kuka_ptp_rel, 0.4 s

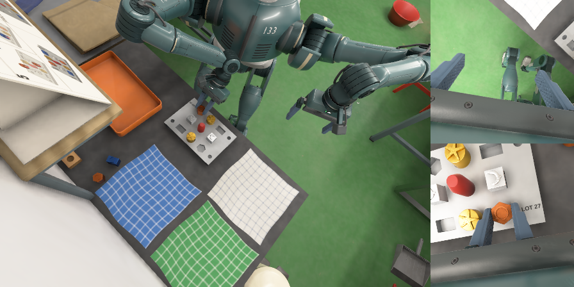R joints 110 13 -109 133 -104 90 143, 338 -65 50, 46 -20 -87, -41 -91 -1, 28. L joints 150 58 -123 114 -56 97 -131, 356 270 237, 0 0 -100, 0 -100 0, 110. Torso joints 254. Base. Camera 769 12 800, -39 2 -92, -33 93 16

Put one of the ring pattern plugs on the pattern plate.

R: PTP_REL {A1 -0.73, A2 -0.30, A3 -0.78, A4 -0.11, A5 -1.05, A6 -0.20, A7 0.48}
R: GRIP(0.5)
